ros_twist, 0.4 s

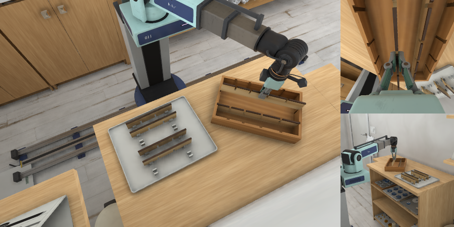R 645 231 99, -3 -3 -100, 75 -66 0, 5. Base. Camera 932 -279 831, -44 16 -88, 41 91 -4

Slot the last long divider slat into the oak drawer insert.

twist: {linear: {x: -0.003, y: -0.001, z: -0.050}, angular: {x: 0.07, y: -0.05, z: 0.00}}
gripper: {position: 0.000}
cmd_vel: {linear: {x: 0.000, y: 0.000}, angular: {z: 0.000}}
